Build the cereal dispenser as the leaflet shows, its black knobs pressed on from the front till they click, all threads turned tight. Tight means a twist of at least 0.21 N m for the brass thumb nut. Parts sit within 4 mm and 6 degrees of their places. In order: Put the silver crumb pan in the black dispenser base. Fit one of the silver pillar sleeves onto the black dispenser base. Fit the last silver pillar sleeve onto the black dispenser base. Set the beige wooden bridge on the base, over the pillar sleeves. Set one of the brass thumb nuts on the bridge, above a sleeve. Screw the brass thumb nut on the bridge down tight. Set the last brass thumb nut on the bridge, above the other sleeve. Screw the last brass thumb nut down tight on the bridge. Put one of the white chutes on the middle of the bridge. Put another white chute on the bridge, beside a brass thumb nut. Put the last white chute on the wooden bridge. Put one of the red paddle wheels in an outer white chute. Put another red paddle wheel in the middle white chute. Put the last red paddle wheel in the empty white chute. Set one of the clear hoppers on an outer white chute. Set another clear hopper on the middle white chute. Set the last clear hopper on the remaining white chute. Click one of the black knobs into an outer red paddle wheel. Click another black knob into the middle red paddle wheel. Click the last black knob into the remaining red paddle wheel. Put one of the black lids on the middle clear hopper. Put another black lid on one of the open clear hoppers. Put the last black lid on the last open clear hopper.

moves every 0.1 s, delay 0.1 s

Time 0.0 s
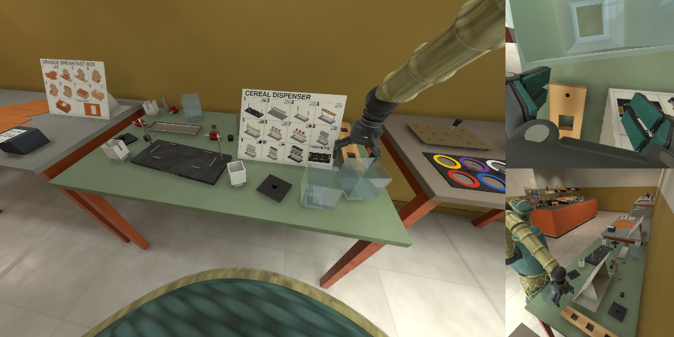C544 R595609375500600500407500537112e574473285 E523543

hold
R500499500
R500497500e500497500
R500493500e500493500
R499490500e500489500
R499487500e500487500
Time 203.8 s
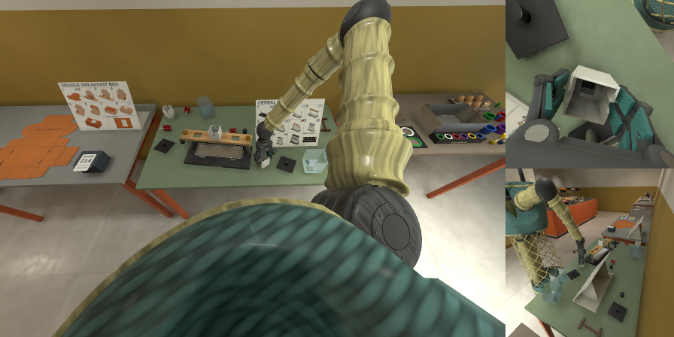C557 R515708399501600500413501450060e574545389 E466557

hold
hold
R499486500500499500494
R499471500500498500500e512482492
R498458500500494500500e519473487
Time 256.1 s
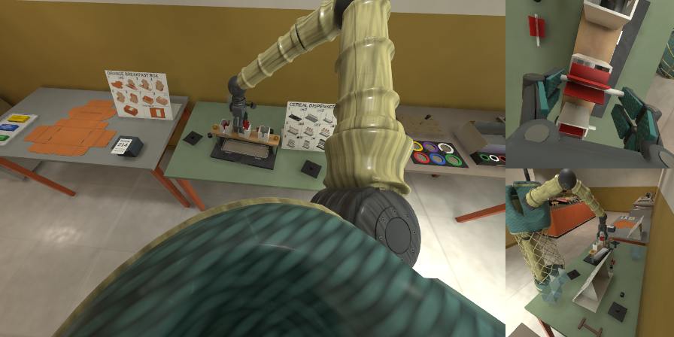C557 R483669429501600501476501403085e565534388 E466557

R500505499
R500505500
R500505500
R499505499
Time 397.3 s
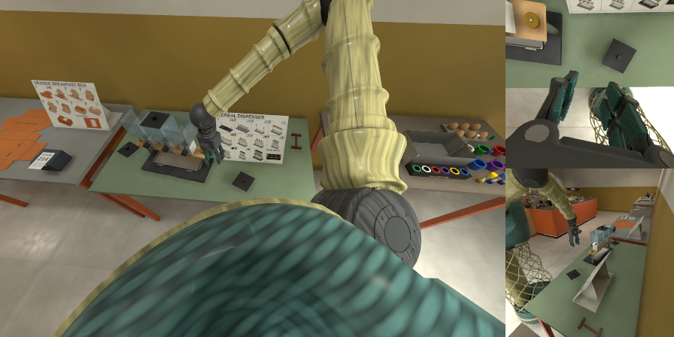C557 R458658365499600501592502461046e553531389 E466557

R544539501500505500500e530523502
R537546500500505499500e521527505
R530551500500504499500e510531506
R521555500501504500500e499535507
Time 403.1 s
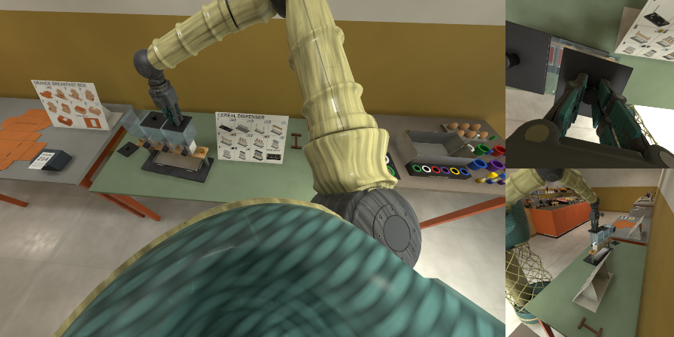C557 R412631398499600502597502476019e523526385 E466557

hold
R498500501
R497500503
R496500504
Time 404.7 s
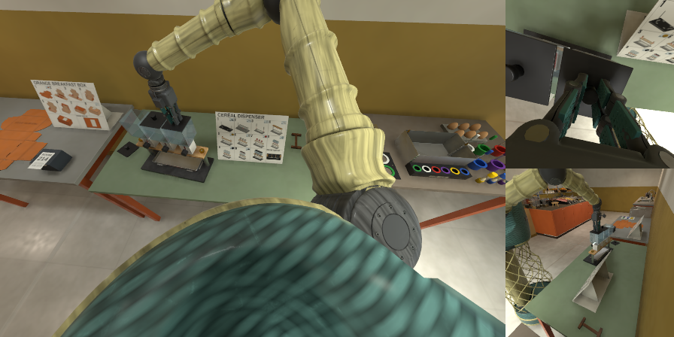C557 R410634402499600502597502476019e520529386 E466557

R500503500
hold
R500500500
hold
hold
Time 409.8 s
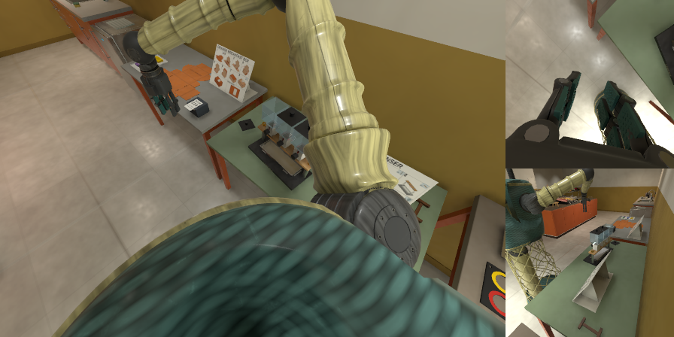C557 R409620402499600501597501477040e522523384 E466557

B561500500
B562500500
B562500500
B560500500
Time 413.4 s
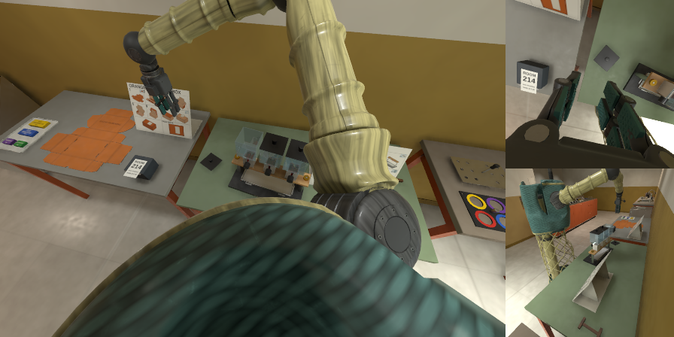C557 R410620402498600502597502476040e523522384 E466557

R507527500500502500500
R509539500500504500500e501516507
R511545500500506500500e501519508
R513550500500507500500e499520507
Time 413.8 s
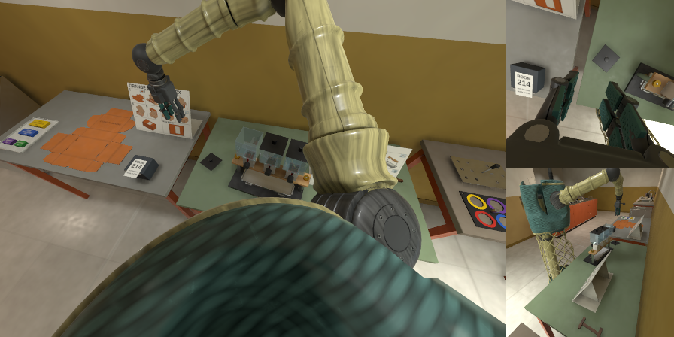C557 R412631402499600502596502473046e523526386 E466557

R512549500500508500500e498520506
R512549500500508500500e497520506
R512549500500509500500e496521506
R512550500500509500500e496522506
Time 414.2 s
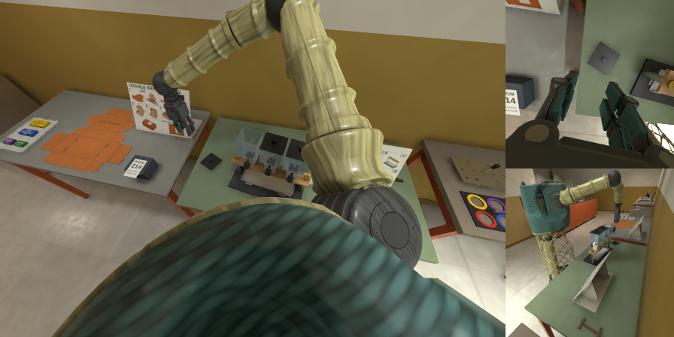C557 R418653402499600501592501462046e522535389 E466557

R512550500500509500500e495522505
R513550500500509500500e496524505
R512549500501508500500e495524504
R512548500501508501500e494525504
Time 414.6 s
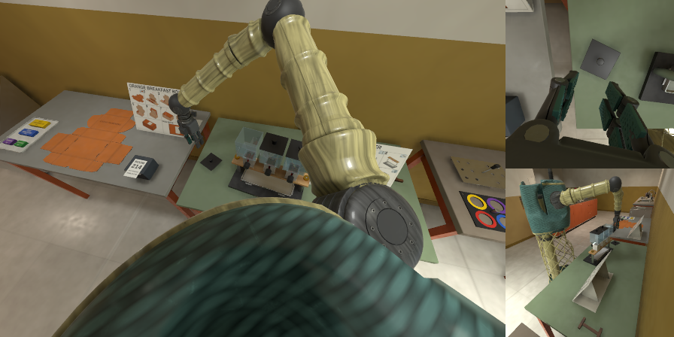C557 R423676402500600501586501449046e519546391 E466557

R511548500500507501500e493525503
R510544500500505500500e494526503
R506536499500503500500
R503520500
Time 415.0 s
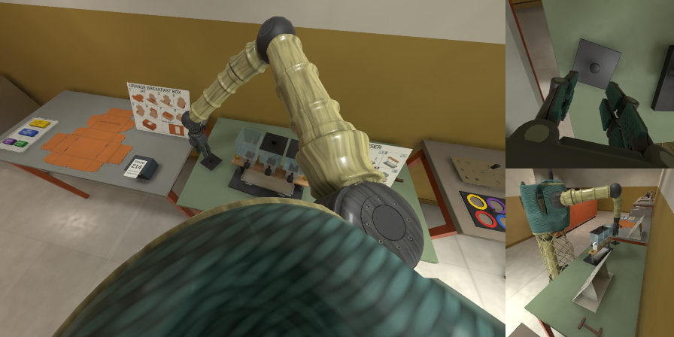C557 R428697402499600501580501441046e516557393 E466557

R501506499
R500499499501500500500
hold
hold
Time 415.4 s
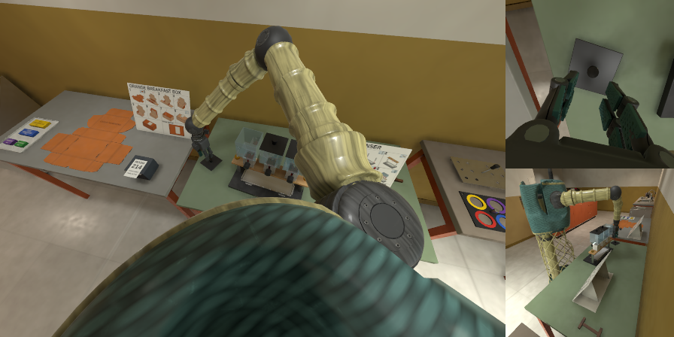C557 R429702402499600501580501439046e515561393 E466557

R504513506
R507527510
R507533509e498525501
R504530506e499525501
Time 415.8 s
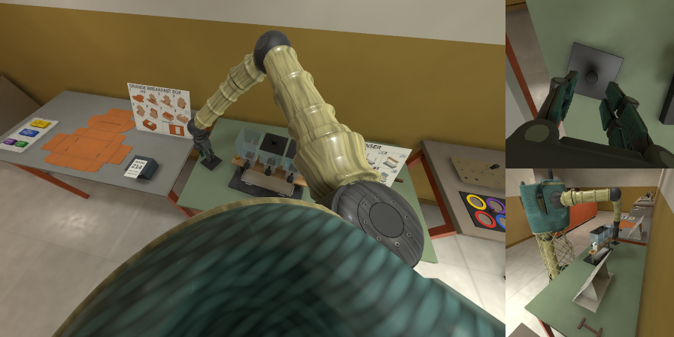C557 R430708404499600501580501440046e514565393 E466557

R502524502e497519500
R500516500
R501509499
hold
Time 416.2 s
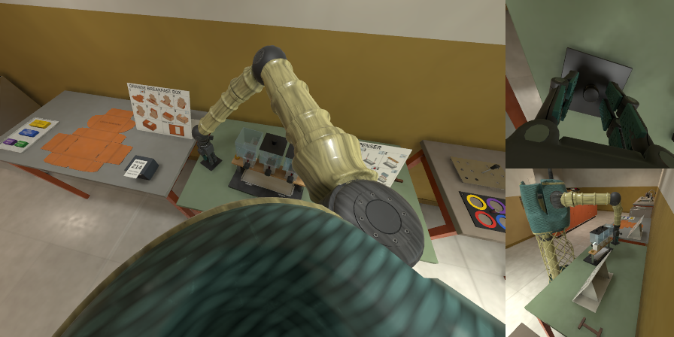C557 R432719406499600501580501440046e513574393 E466557

hold
R499500500
R499500499500500500463
hold
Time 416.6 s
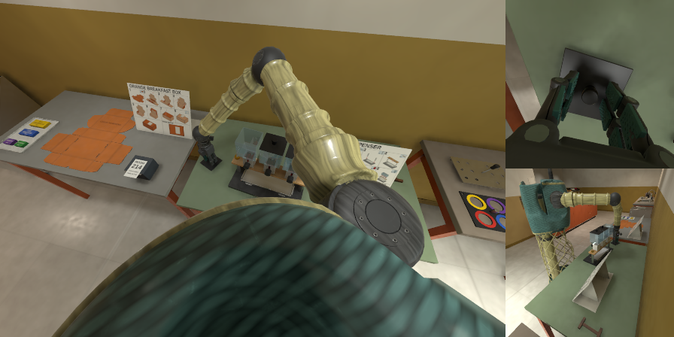C557 R432720406499600501580501439046e513574393 E466557

R500499500
hold
hold
hold
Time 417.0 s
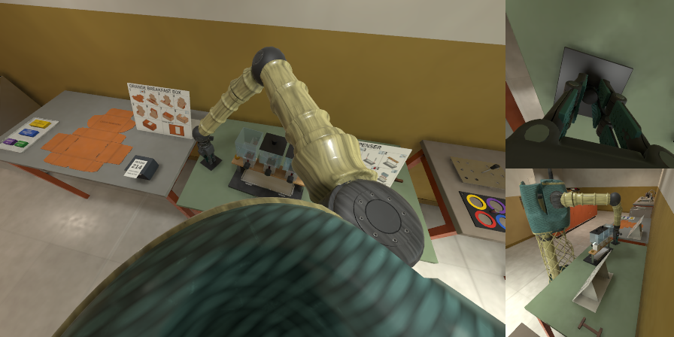C557 R432720406499600501580501440020e513574393 E466557

hold
hold
R500485500
R500469500
R501453499500499500500e516469502
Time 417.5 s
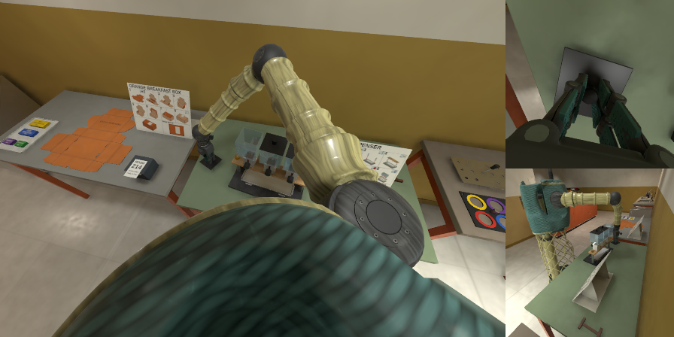C557 R432716406499600502580502439020e513572393 E466557

R502444498500498500500e519464501
R503438498499497500500e522458499
R504435498499496499500e524460498
R506434497500496499500e526460496
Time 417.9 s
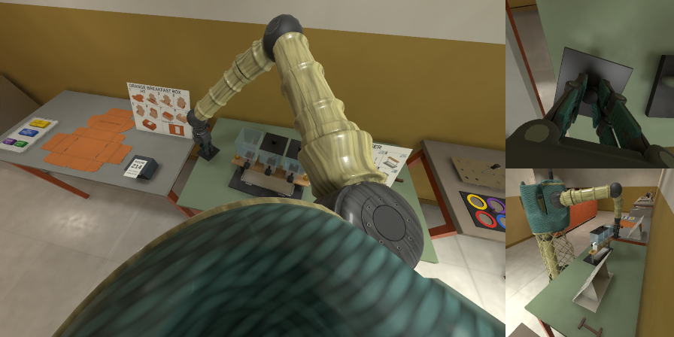C557 R433690406498600502582502442020e521555393 E466557

R508434496500496499500e527459494
R512435494499496499500e530462493
R515435493499495499500e533465492
R519438491499495500500e537466490
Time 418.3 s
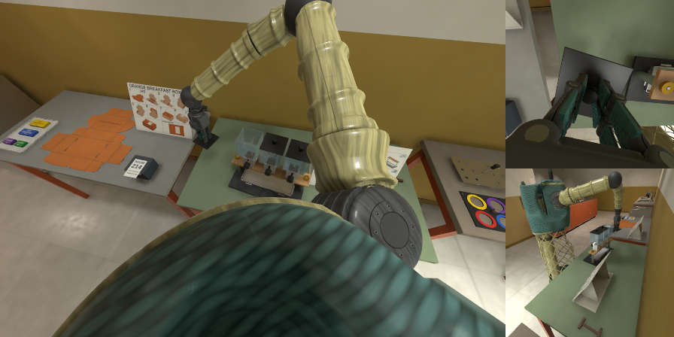C557 R437662404499600502585502447020e534537391 E466557

R523439489500495500500e539468488
R530445485500495499500e544472487
R538451482499495499500e550477486
R547464479499495499500e556484485
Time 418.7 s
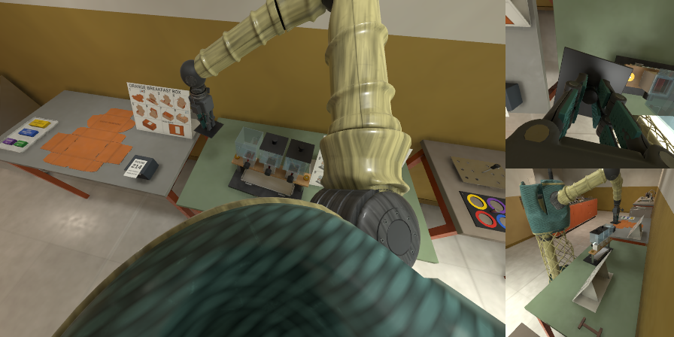C557 R449637398498600502589502454020e552523386 E466557

R554476476499495499500e561492484
R558488474499496499500e563501484
R560495473499496499500e565508482
R557499474500496499500e563514481
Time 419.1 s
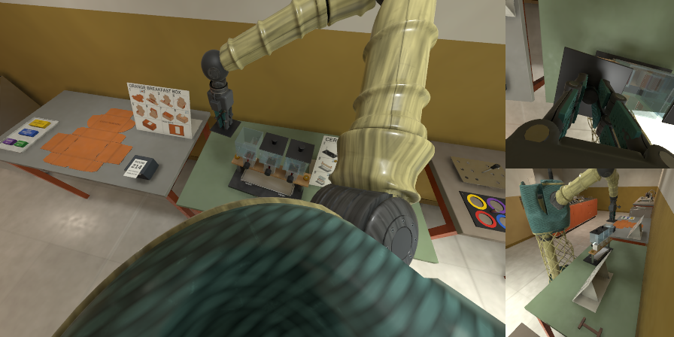C557 R472628388498600502592502460020e579519379 E466557

R552501476500497499500e557518481
R542503480499498499500e545518484
R532504485e535517487
R521505490500499499500
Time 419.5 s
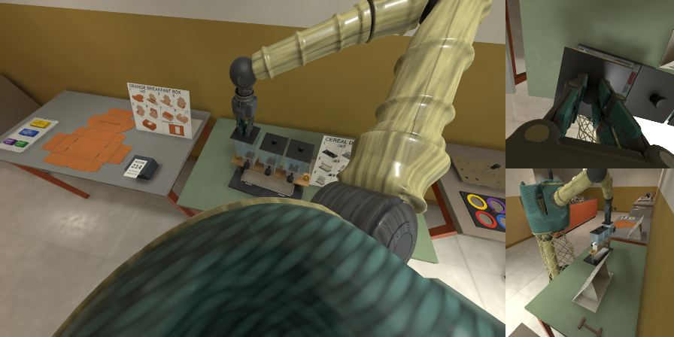C557 R493628379498600502593503464020e604527371 E466557

R514507493
R506504496
hold
hold
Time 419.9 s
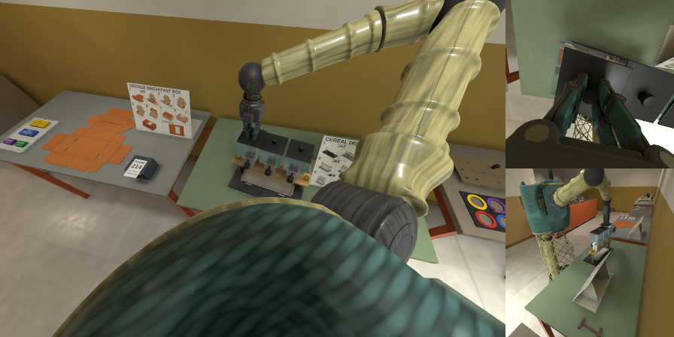C557 R498630377499600502594502465020e612531368 E466557

hold
hold
R499500499
hold
hold
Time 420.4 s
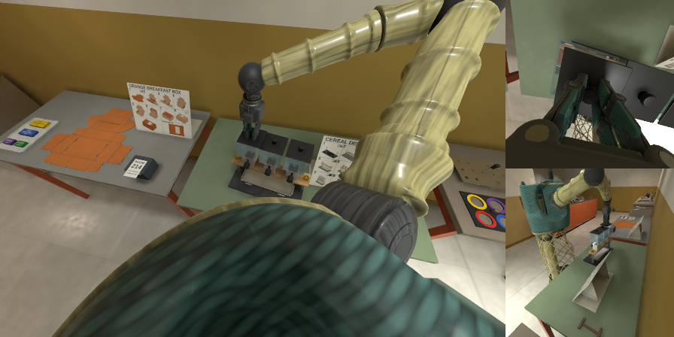C557 R498630376499600502594502465020e611531368 E466557

hold
hold
R499499500
R497500502
R496500504
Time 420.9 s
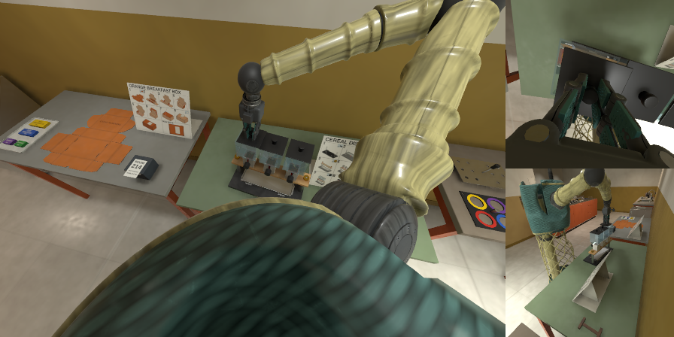C557 R498630377499600502594502465020e611531368 E466557

R496500504
R496500504
R497500504
R497500504
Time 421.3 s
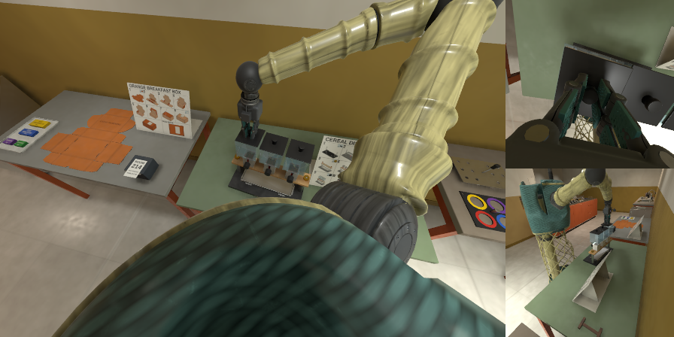C557 R496631379499600502594502465020e609530369 E466557

R496500504
R496501503
R498503501
R499504500
